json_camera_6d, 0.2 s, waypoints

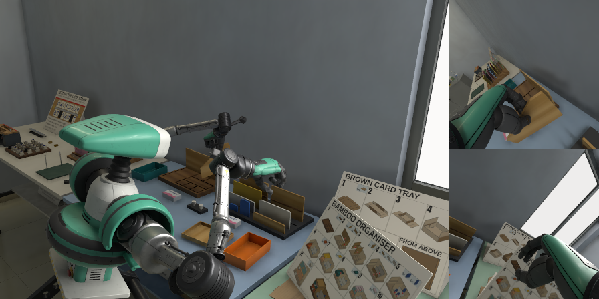R 149 112 1213, 41 74 53, 76 -60 26, 20, tips 15 30 125, 24 64 126, 6 65 125, -10 40 66, -22 39 59. L -30 14 1825, 6 87 48, 52 39 -76, 1, tips 15 -38 124, 23 -55 125, 6 -55 125, -10 -43 56, -22 -42 51. Base. Camera 1605, 1 -94 -33
{"right": {"position": [0.149, 0.112, 1.213], "rotation": [-0.506, -0.294, 0.811, 0.758, -0.600, 0.255], "gripper": 0.020, "thumb": [0.015, 0.030, 0.125], "index": [0.024, 0.064, 0.126], "middle": [0.006, 0.065, 0.125], "ring": [-0.010, 0.040, 0.066], "little": [-0.022, 0.039, 0.059]}, "left": {"position": [-0.030, 0.014, 1.825], "rotation": [0.849, -0.298, 0.435, 0.524, 0.385, -0.759], "gripper": 0.001, "thumb": [0.015, -0.038, 0.124], "index": [0.023, -0.055, 0.125], "middle": [0.006, -0.055, 0.125], "ring": [-0.010, -0.043, 0.056], "little": [-0.022, -0.042, 0.051]}, "base": [0.000, 0.000, 0.000]}

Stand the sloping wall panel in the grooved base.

{"right": {"position": [0.149, 0.112, 1.213], "rotation": [-0.506, -0.294, 0.811, 0.758, -0.600, 0.255], "gripper": 0.020, "thumb": [0.015, 0.030, 0.125], "index": [0.024, 0.064, 0.126], "middle": [0.006, 0.064, 0.126], "ring": [-0.010, 0.040, 0.066], "little": [-0.021, 0.039, 0.059]}, "left": {"position": [-0.065, 0.020, 1.857], "rotation": [0.756, -0.341, 0.559, 0.653, 0.335, -0.679], "gripper": 0.000, "thumb": [0.017, -0.051, 0.119], "index": [0.023, -0.049, 0.123], "middle": [0.006, -0.049, 0.122], "ring": [-0.011, -0.043, 0.055], "little": [-0.021, -0.041, 0.052]}, "base": [0.000, 0.000, 0.000]}
